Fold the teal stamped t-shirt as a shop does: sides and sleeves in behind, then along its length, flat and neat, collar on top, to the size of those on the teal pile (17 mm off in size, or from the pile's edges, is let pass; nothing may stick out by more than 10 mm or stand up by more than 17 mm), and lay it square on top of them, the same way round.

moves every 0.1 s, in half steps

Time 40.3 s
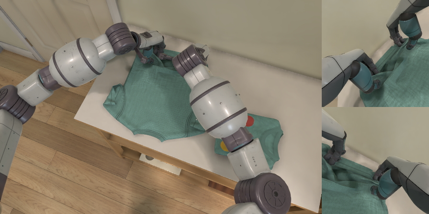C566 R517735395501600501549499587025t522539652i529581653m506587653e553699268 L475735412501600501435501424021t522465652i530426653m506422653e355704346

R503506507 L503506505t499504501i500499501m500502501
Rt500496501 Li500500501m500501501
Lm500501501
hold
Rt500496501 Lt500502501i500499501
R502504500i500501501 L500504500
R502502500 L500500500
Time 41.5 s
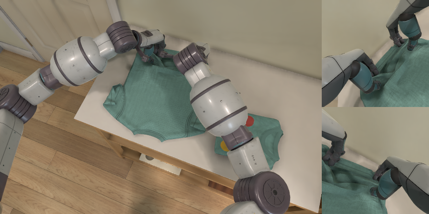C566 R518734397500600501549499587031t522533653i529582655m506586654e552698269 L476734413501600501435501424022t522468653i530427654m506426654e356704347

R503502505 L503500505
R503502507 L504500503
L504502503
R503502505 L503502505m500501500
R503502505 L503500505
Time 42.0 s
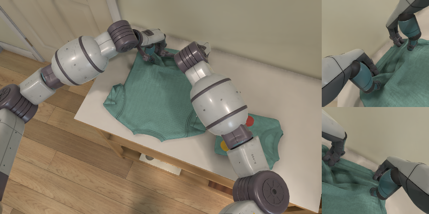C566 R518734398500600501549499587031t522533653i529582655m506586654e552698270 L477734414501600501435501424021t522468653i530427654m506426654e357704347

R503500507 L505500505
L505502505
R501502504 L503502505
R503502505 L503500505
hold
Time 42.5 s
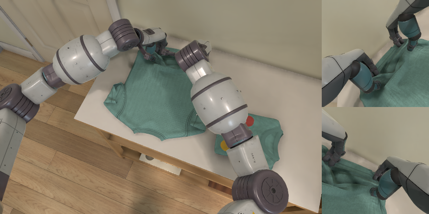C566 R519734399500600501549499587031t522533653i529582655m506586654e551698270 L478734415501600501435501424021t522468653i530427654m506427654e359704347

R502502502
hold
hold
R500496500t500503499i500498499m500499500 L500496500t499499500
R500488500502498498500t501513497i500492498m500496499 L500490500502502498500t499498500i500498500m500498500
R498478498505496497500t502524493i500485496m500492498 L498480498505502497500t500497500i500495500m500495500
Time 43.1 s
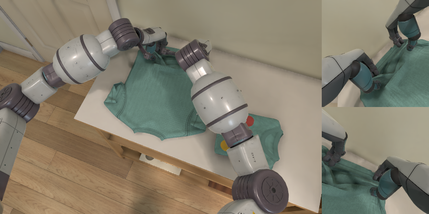C566 R519733399501600502549498587026t522536652i529580654m506585654e551697270 L478733416501600501435502424020t521468653i530427654m506427654e358704347

R497470495507494497500t503530490i500481494m500490497 L496472497505504495500t500497500i500493500m500493500
R497466493507488497500i500485495m500491498 L496468497505506495500
R497466491507482497500t501510497i500493498 L492468499505508497500
R496468487506480499500t498480506i500511503m500504503e523486479 L490470499503508496500
R497480491i500511503 L492480499
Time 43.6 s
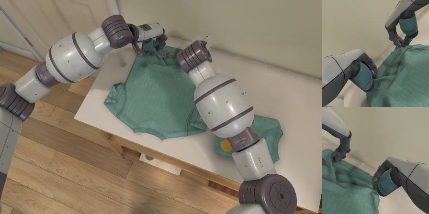C566 R518725398503600508537492592000t523554648i530570652m506575652e556695266 L477725415505600506431508428024t522465653i530420654m506420654e354702347

R501494496500496500500 L498494500
L500502502500500500500
hold
hold
R499496494500496500500t500501500 L495496495500502500500t500499500i500499500
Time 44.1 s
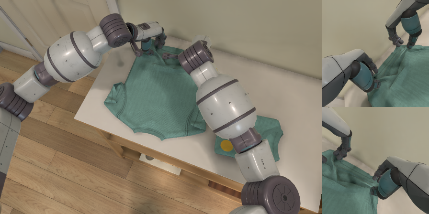C566 R518724397503600508535492593024t521536653i530580654m506580654e557694266 L476725415506600505430508429024t522465653i530420654m506420654e354702347

R500492490502492500500t500505500i500497500m500497500 L489492492500506498500t500496500i500503500m500504500
R499486482502488500500i500496500m500496500 L482488487502510498500t500495500
R498482473502482500500m500496500 L474484482502514498500m500504500
R499476465504476499500t500503500m500499500 L467478475503518496500t499500500i500499500m500499500
R498472459506472501500t501512497i500493498m500497499 L460476470501522496500t500493498i500504499m500502499
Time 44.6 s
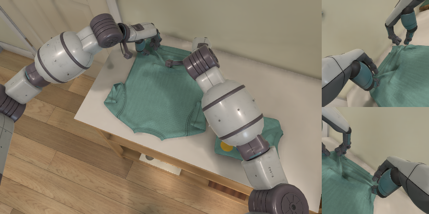C566 R518720391503599511522489597015t521541653i530576654m506576654e562694259 L471721411508599507423511437017t522460653i530422654m506424654e346701346

R497472453506468501500t500499500i500501500m499500500 L457476463501526496500t499500500i500500501m500501500
R495474451506466501500t501506498i500495499m500497499e537490445 L455476461503526494500t501500500i500499500m500499500
R496478449506464501500t499494502i500502502m500500501 L453480461503526494500t501491498i500505499m500503500
R496482449504464501500i500501501 L454484459503528496500t500501501i500502500m500500501
R496490449504466501500 L458492457501528496500t500496499i500504499m500502499
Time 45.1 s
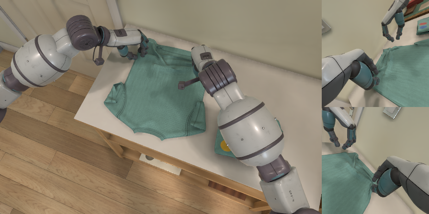C566 R516713378499599516491484598011t521543653i530574655m506575654e571693245 L459715400514599508411516458007t522454652i530426654m506425654e330701341

R496496449504466503500 L460496456501526496500t501490496i500508497m500504498e448496480
R494500448502468502500 L460500454498524498500t500503501i500499501m500499500e450494480
R492500448502468502500 L460500454498524498500e454494481
R492502446500468502500 L460502454498524498500
R492504446500468502500e516496458 L461502452498524500500m500499501
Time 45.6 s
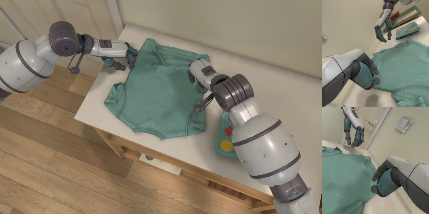C566 R514713364493598518462481590014t521541653i530575655m506575655e577693232 L449714388519598505404519479012t522458653i530425655m506425654e316700335

R492504448499468504500e514496462 L461502450498524500500t500502500
R492504446499468504500e512500463 L463504450498522500500
R490504448500468502500 L465504452498522498500
R491506452500472502500 L469506453498522498500
R492510460500476502500 L473506462498518500500
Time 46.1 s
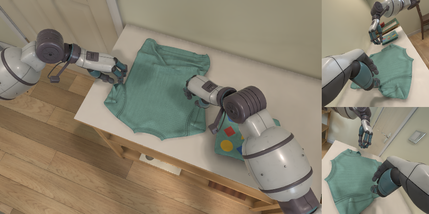C566 R512714349487598516438480576014t521541653i530575655m506575655e580693222 L439715374521598501402521500014t521459653i530425655m506424655e306699329

R495508469500480502500 L480506469498514502500
R495506477500486502500 L485504478498510500500
R496504485500492500500 L490502484498506500500
R497502493498496500500
hold
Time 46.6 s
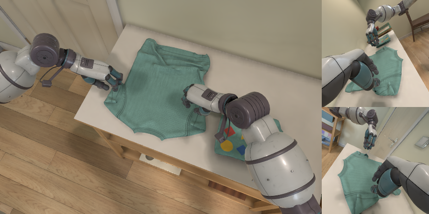C566 R511715344485598515430479568014t521541653i530575655m506575655e580694219 L436715368521598499402521507014t521459653i530425655m506424655e303699327

hold
hold
R496500497 L505500493
R491502495 L510500485
R483506489500498500500 L518502474500498500500
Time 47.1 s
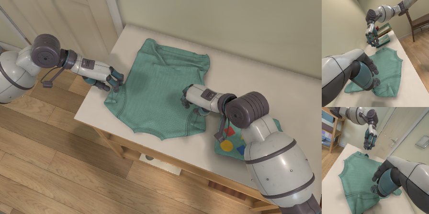C566 R510716343485598514430479568014t521541653i530575655m506575655e580695219 L437716367521598498402521507014t521459653i530425655m506424655e303699327

R476510484 L523506467
R470512481500498500500 L528508462500496500500
R468516481500496500500e501502492 L529512458500496500500e504502501
R472520484 L526516459500496500500
R474520484500496500500 L526518463500496498500
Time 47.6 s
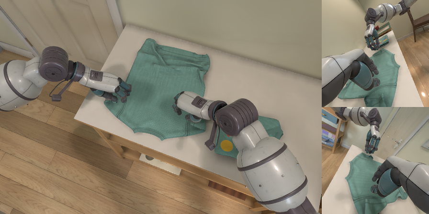C566 R502719339485598514428479567014t521541653i530575655m506575655e580696218 L444718357521598499402521504014t521459653i530425655m506424655e305701328

R478522487 L523522467500496500500
R481522489500498500500 L520522473500496500500
R485524492500496500500 L515524478500496500500
R489526492 L511528483500496500500
R493526495 L508530489500494500500
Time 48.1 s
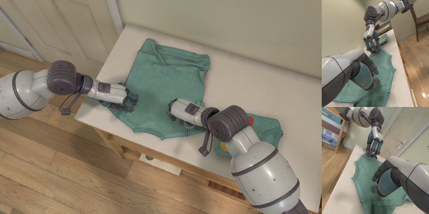C566 R497726336485598514426479564014t521541653i530575655m506575655e579699216 L449725350520598500402520500014t521459653i530425655m506424655e307704327

R496526497500498500500 L505528493
R498524500 L503528496
R500524502 L500528500
R500518502 L500520500
R500512500 L500512500
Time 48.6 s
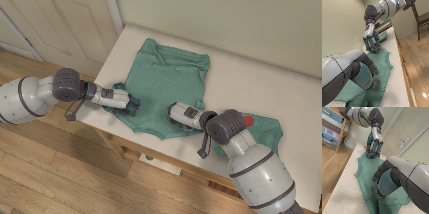C566 R497732335484598513426479564014t521541653i530575655m506575655e579702216 L450732349520598500402520498014t521459653i530425655m506424655e306707325

L500506500
hold
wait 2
R500502500 L500502500
L500504500
R500504500
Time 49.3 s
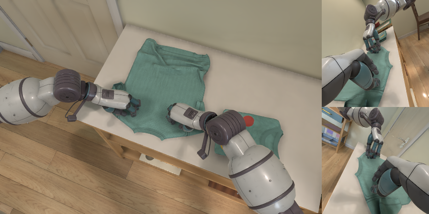C566 R497733335484598513426479564014t521541653i530575655m506575655e578702215 L450733349520598500402520498014t521459653i530425655m506424655e306708325

R500504500 L500502500
R500504502 L500504500
R500504502 L502504500
hold
hold
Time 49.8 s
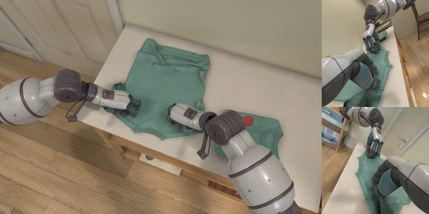C566 R497734335485598513426479564014t521541653i530575655m506575655e578702216 L450734349520598500402520498014t521459653i530425655m506424655e306708325

L500502500
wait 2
R498502500t501499500 L500502500
R496502497 L498502498
R495502495 L497504495
R493504493t501499500 L495504495
R491504491500502500500 L493502495t500501501
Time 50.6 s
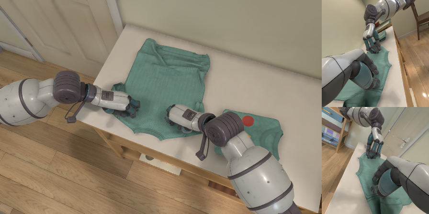C566 R496734334485598514426479564013t521542653i530575655m506575655e578702215 L449734348520598500402520498012t521458653i530425655m506424655e305708324

R489502490 L491502495500502498500
R488502488500502502500t501498500 L491504493t501503502
R488502488 L489504490500502500500t501504501
R488502486500502500500 L487506490
R486504486500504500500 L487506490498502500500t501505501
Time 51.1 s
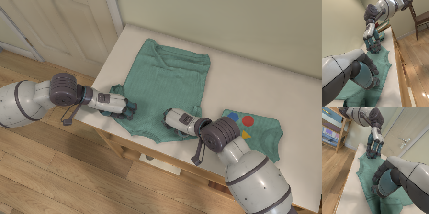C566 R492734331485598514427479565013t521541652i530575655m506575655e579702213 L446734346521598501402521500011t521456653i530425655m506424655e302707323

R486502486t501498501 L487504490498504500500t501506502
R484502485500502500500 L489506490t501507502
R486504488 L489506490500502500500
R486504486500502500500t501498501 L487506490500502500500t502508501
R486504486500504502500 L487506490500502500500
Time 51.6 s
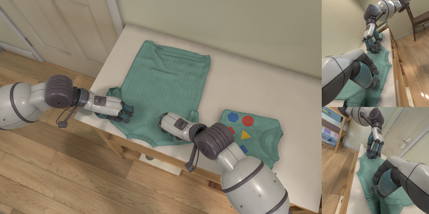C566 R489734327485598515429479567013t521541653i530575655m506575655e579703211 L443734343521598500402521502012t521457653i530425655m506424655e299705321

R486504486 L487508490498504500500t502508501
R486504486500502500500 L487508490t502508501
R488504488500502500500t502497501 L487506490500502500500
R486504486500502500500 L488506488500502500500
R486504486500504502500 L487508490
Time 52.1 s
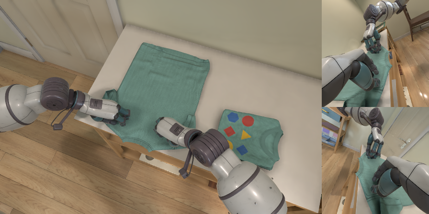C566 R485734323485598515430479569013t521541653i530575655m506575655e579703209 L440734340521598500402521504014t521459653i530425655m506424655e296703319

R486504486 L487506490498502500500t502507502
R486504486500502500500 L487506490498504500500
R488504488500502500500t502497501 L489506492
R489504490 L491506493500502500500
R489504492500502500500 L493506493
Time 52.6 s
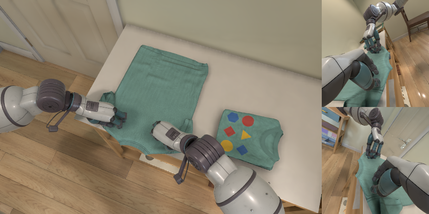C566 R482733320485598516432479570014t521541653i530575655m506575655e579703208 L437734338521598499402521507015t522460653i530425655m506424655e293701317

R491504493 L493506495t501506502
R495504495 L494506497
R496504497 L496506497t501505502
hold
Rt502497500 Lt501505501
R500504500
hold
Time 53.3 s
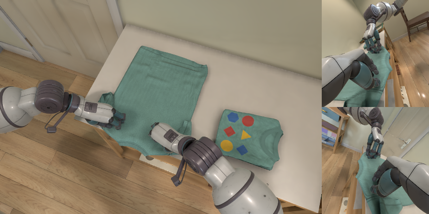C566 R481733319486598516432479570014t522540653i530575655m506575655e579703207 L436734337521598499402521507015t521460654i530425655m506424655e291701316

Lt501505501
Rt501495501i500502500m500502500 Li500499500
R500500500t501491501i500506500m500506500 L500504500t501509501i500496500m500496500
R500496500498500500500t501487501i500508500m500508500 L500502500500502500500t501513500i500493500m500493500
R500488502t500487500 L500498500t501514500
R499482504498502500500 L500494502
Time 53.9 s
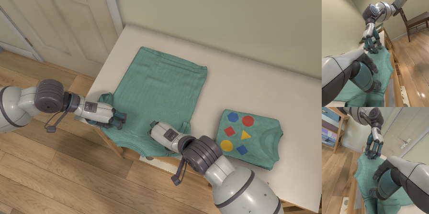C566 R481732319486598515432480571034t523528654i530583655m506583655e579703208 L436733337521598499402521507031t522470654i530419655m506418655e292701316

R500474502t499499500 L500488500498500502500
R501470504496500497500t499505500 L500482500499500504500t500503500
R505468509496498497500t499506500 L502478500499502504500t499496500
R510470516496498497500 L506476501499502504500t499493500
R520470529496498497500 L512472500499506504500
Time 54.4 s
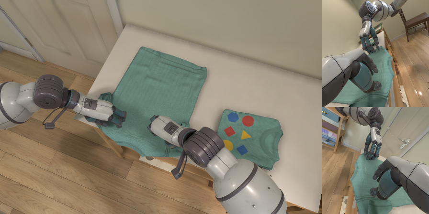C566 R483724321488599512432483571031t521532653i530583655m506583655e580700213 L437727337517598498402517509031t521469654i530418655m506417655e294700319

R532470545497496495500 L518468499501510506500t500496500
R541470561497496495500 L531468497501510506500
R548474572496496497500e492482553 L541468494501510506500
R553476581496496497500 L550472491501510506500
R556478583497496495500 L554476492501510506500
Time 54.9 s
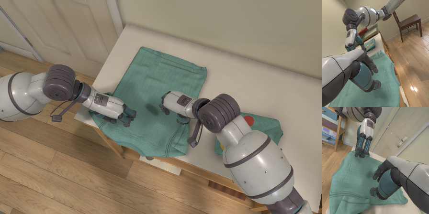C566 R495717340491599508428488569030t521532653i530583655m506583655e578696226 L447719336511599498402512518029t522467654i530418655m506417655e308702329

R555484581497496495500 L554484490501510506500
R549492578496496497500 L554492488501510506500
R544496573499496496500e482488554 L557498486501508504500
R542500569499494496500e482486552 L559500485502508502500
R541502567499494496500e480488552 L561500483502508502500
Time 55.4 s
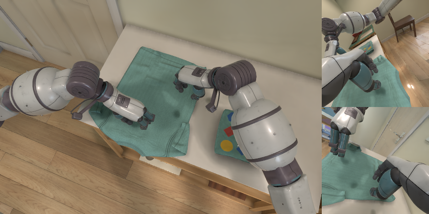C566 R508715360494600504425493565030t521532653i530583655m506583655e572693242 L463718332506600498404507527029t522467654i530418655m506417655e328706339

R541506567499494496500e476490553 L565502481502508502500
R540508569499494496500e472492554 L572502480502508502500
R540510569499494496500e469490558 L574504477502508502500
R538514568499494496500e467488558 L574506477502508502500
R535516566499494496500e465486557 L575506475502506502500
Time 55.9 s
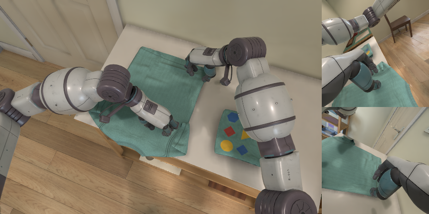C566 R519718379496600501421497561030t521532653i530583655m506583655e564691258 L482719327503600498406503534029t522467654i530418655m506417655e351707345

R532516559501494496500e468484552 L570506476502506502500
R529516551501494496500e469488546 L564508479502506502500
R524516542501496496500 L553508484502504502500
R517514535501498496500 L543506486502504500500
R511510524 L530504490
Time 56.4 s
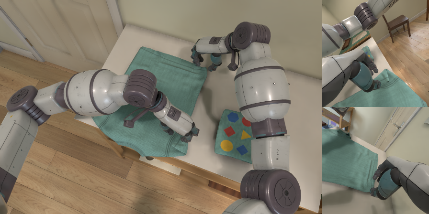C566 R526722391498600500418499557030t521532653i530583655m506583655e555688270 L497721322500600500408500538029t522467654i530418655m506417655e369708347

R506506513 L517502492
R503502507500500498500 L509500495
R502500502 L502500498500500500500
hold
hold
R502504500500498500500t500501500i500498500m500498500 L496502497i500499500
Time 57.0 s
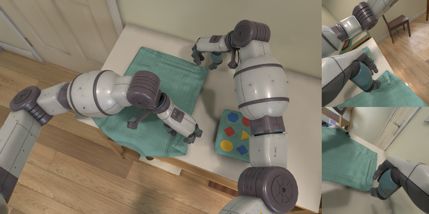C566 R526723393499600500418500557030t521532653i530583655m506583655e554687272 L499721322500600500408500538029t522467654i530418655m506417655e372708346

R502506500500496500500t500503500 L495506495498502498500t500502500i500497500m500497500
R502510500500492500500t501512497i500492498m500496498 L491510493
R504516503500490498500t500502500i500498500m500498500 L487514492499502496500
R504518503500488498500t500507498i500495499m500497499 L485516490499502496500e475510494
R504520503500488500500t499496501i500502501m500501501 L485518490499502496500
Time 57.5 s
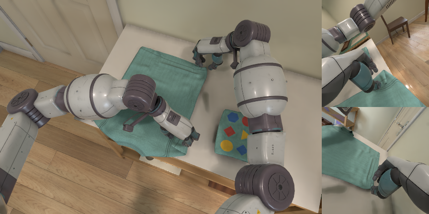C566 R527726393500600500414500551020t522539652i530578654m506580654e552688274 L496724319503600499408503540033t521469654i530415655m506415655e368710345

R502520502500488500500m500501500 L489520492497502495500
R502522500500490500500 L491522495497502495500
R502520502500494498500t500498501 L494522497499502496500
R502518502i500501500 L494522497
R500518500 L496520497
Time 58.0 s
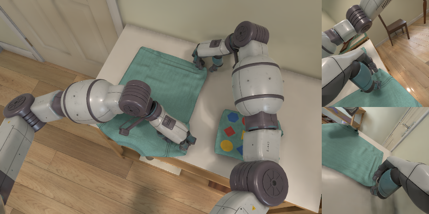C566 R528731393501600500410500544024t521536653i530580655m506581654e549689276 L494730318507600497409507541034t521469654i530415655m506415655e363715343

R500518500 L498520500
R502514500 L500518500
R502508500 L500512502
hold
R500500500
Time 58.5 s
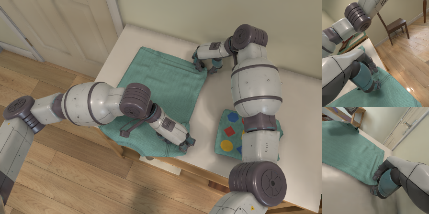C566 R528734393501600500410501544024t521536653i530580655m506581654e549691276 L494734318507600497409507541034t521469654i530415655m506415655e362717342

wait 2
R498500502t500504500i500497500m500497500 Lt500494500i500505500m500504500
R496502501t500506500i500495500m500496500 L500500498t500493500i500507500m500506500
R495502503i500495500m500496500 L502500498t500493500
R495502503t500505500i500495500m500496500 Lt500494499i500507499m500506499
R495500503t500505500i500495500m500496500 L502500498t500494500i500507500m500506500
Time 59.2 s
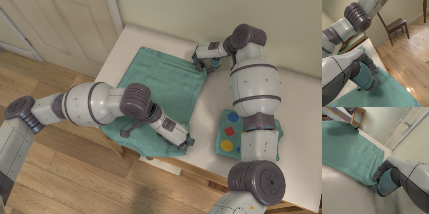C566 R527735394501600500410501544014t521542653i530575655m506576654e548691276 L494733318507600497409507541019t522461654i530422655m506421655e362717342

R494500501t500505500i500495500m500496500 L502500498
R494500501t500505500i500495500m500496500 Lt500496500i500505500m500505500
R495500503t500505500i500494500m500496500 L502500500t500495500i500507500m500506500
R495500503t500505500i500494500m500496500 L502500498t500494500i500507500m500506500
R495500503t500505500i500494500m500495500 L502500498i500507500m500505500
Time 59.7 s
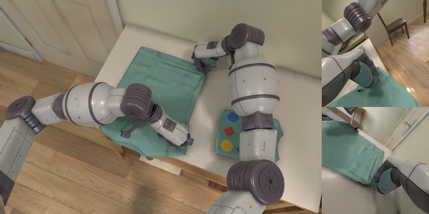C566 R526735395501600500410501544000t521548654i530568655m506570654e547691277 L495733317507600497409507541003t522454654i530432655m506430655e363717342

Rt500506499i500493499m500495500 L502500498t500494500i500507499m500506500
Rt500508499m500495500 Lt500494500i500506499m500506500
Rt500504499i500496499m500495500 L502500500t500492499m500506499
Rm500495500 Lt500491497i500507497m500502498
Rt501511497i499490497m500498499 Lt502479492i499514495m500506497
